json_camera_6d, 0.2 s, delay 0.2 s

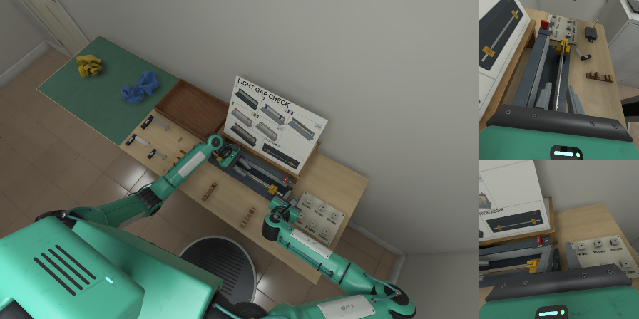R 218 149 996, 49 -40 77, 82 50 -27, 26. L 27 51 1129, 67 63 39, -56 78 -29, 31. Base. Camera 2022, -6 -39 -92
{"right": {"position": [0.218, 0.149, 0.996], "rotation": [0.276, -0.769, -0.577, 0.825, 0.498, -0.269], "gripper": 0.026}, "left": {"position": [0.027, 0.051, 1.129], "rotation": [0.483, 0.022, -0.876, -0.561, 0.776, -0.290], "gripper": 0.031}, "base": [0.000, 0.000, 0.000]}

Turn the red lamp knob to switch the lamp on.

{"right": {"position": [0.190, 0.093, 1.027], "rotation": [0.276, -0.769, -0.576, 0.825, 0.497, -0.269], "gripper": 0.026}, "left": {"position": [-0.033, 0.040, 1.075], "rotation": [0.480, 0.024, -0.877, -0.563, 0.775, -0.287], "gripper": 0.049}, "base": [0.000, 0.000, 0.000]}
